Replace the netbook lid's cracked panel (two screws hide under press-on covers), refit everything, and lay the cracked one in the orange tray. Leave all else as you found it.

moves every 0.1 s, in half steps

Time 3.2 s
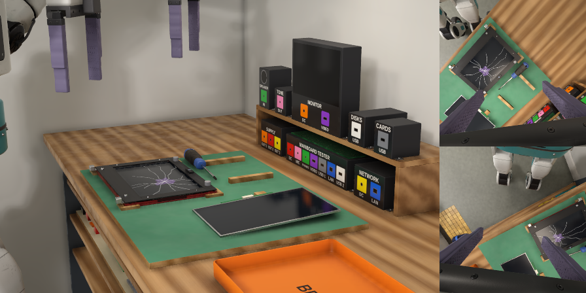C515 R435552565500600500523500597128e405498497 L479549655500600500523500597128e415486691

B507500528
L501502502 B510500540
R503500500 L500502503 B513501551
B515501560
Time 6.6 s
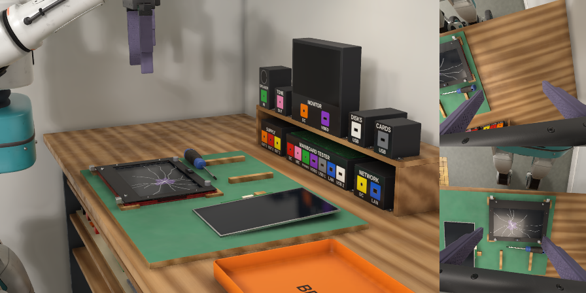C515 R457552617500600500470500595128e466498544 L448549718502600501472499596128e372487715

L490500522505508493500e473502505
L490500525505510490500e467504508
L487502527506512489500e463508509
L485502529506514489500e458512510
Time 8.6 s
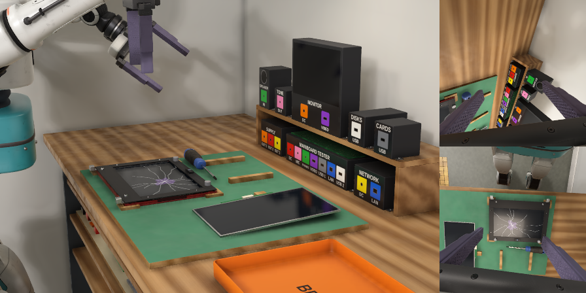C515 R457552617500600500470500595128e466498544 L468568712579561498550437560128e341531729

L529546536506504473500e496502501
L523532520506508471500e498504501
L539466493506516458500e504512502
L553408457508526448500
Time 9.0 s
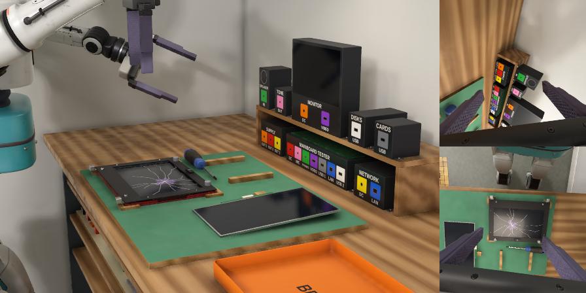C515 R457552617500600500470500595128e466498544 L477571716593536493534422552128e341533729

L546388428508534448500
L528394407508540451500
L509410389510548457500
L490432376514554467500
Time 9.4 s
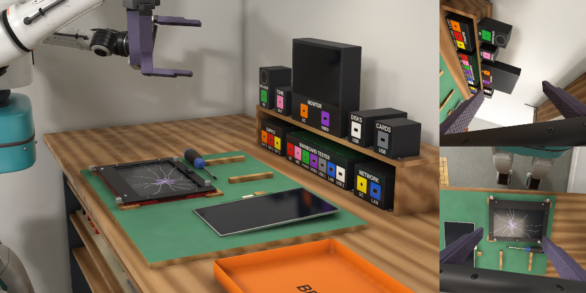C515 R457552617500600500470500595128e466498544 L483549695594501465516409539128e346539730

L473460372516556476500
L458484372521558482500
L446510380525558489500e538506504
L438534392530558498500e538500504
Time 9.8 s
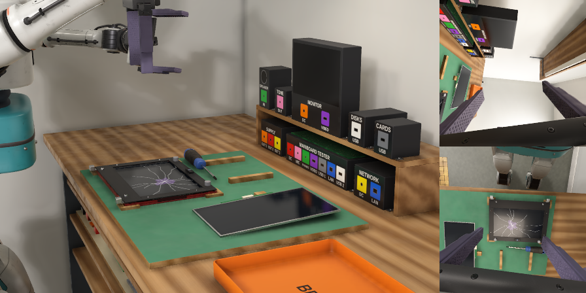C515 R457552617500600500470500595128e466498544 L474545667570497428515403518128e354542731

L433554408535556504500e540502503
L432574429538552510500e540496503
L432586453542546514500e538494501
L436590476547540517500
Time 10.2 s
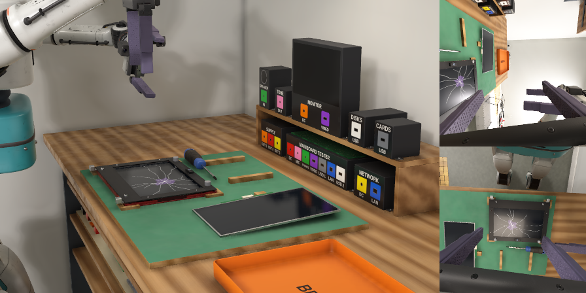C515 R457552617500600500470500595128e466498544 L459560651536525410521404482128e362541731

L446588499550534518500
L459580517551528516500
L470572532553520518500
L478564548553514515500
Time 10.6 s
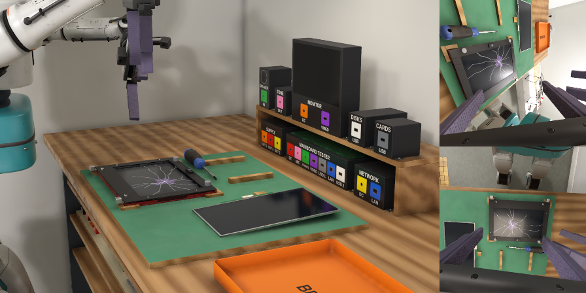C515 R457552617500600500470500595128e466498544 L449578654512561422525422443128e370539731

L485556561552510513500e530474498
L493544568552504513500e533476495
L498532571549500510500e529478496
L501522574546498507500
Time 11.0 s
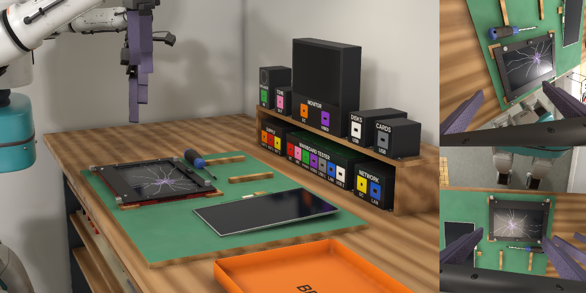C515 R457552617500600500470500595128e466498544 L448588669502587451529453417128e377534730

L504512571543496507500
L505504567539494505500
L507498563535492504500
L507496557531492502500
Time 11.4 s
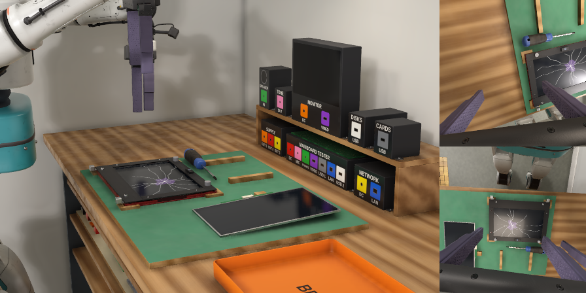C515 R457552617500600500470500595128e466498544 L449589684500598480534481408128e381531729

L507492547527494500500
L504492539521494500500
L504492531517496501500
L503494521513496499500
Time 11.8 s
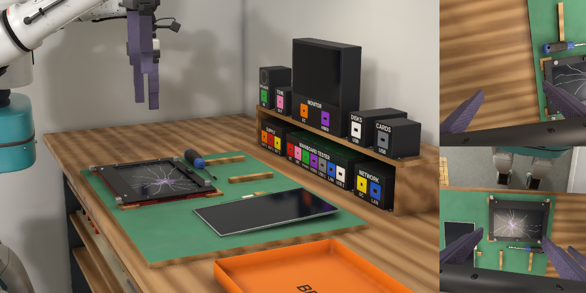C515 R457552617500600500470500595128e466498544 L450588694500600497538497408128e383529728

L502496511507498499500
hold
hold
R509534513498528515460 L521518466500500500460
